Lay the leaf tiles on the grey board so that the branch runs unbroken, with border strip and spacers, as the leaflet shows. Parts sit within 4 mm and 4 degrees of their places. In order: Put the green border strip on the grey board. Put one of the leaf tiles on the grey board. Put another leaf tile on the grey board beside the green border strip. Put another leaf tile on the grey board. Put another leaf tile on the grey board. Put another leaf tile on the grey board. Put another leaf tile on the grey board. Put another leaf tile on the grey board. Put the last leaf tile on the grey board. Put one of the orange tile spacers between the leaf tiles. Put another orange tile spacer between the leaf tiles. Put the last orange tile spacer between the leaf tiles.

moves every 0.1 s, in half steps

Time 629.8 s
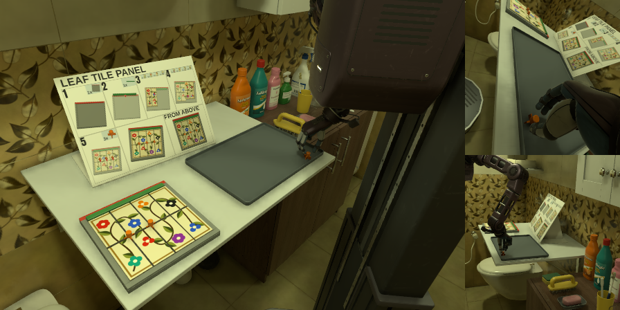C533 R570632467500600500400500492022t512522605i520557605m506556605r492534555l482533550e567529486

R498514499
R499510497
Re494512498
hold
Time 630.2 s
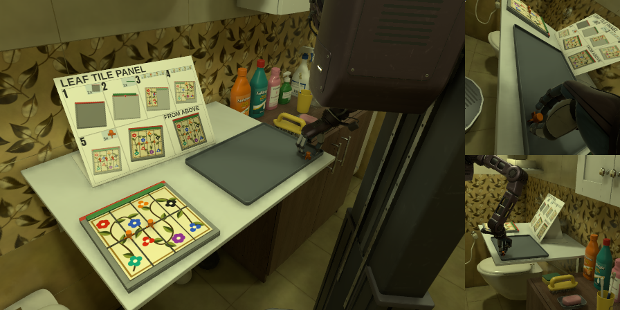C533 R570634467500600499400500492022t512522605i520557605m506556605r492534555l482533550e568531485

hold
Rt500507500i500495500m500495500
hold
Rt500507500i500494500m500495500
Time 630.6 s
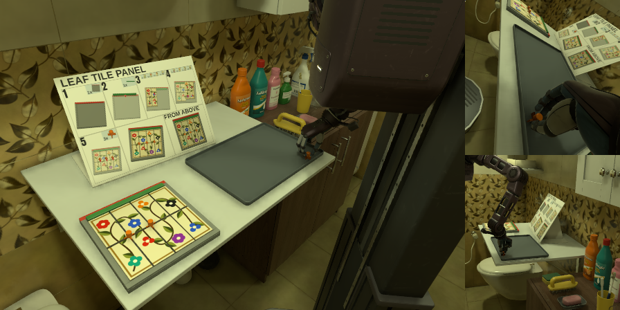C533 R570634467500600500400500492012t512527605i520553606m506552605r492534555l482533550e567531485

Rt500507500i500494500m500494500
Rt500507500i500494500
Rt500502499i500494500m500499500
Rt500505499i500497500m499497499
